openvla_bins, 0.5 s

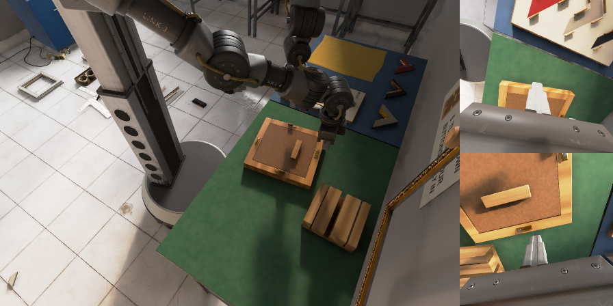R 311 -24 837, 16 61 77, 41 -75 51, 0. L 225 -176 916, 15 61 77, 90 24 -36, 0. Base. Camera 741, -5 -58 -81

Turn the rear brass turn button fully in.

109 136 141 128 128 128 0 129 128 128 128 128 128 0 128 128 128
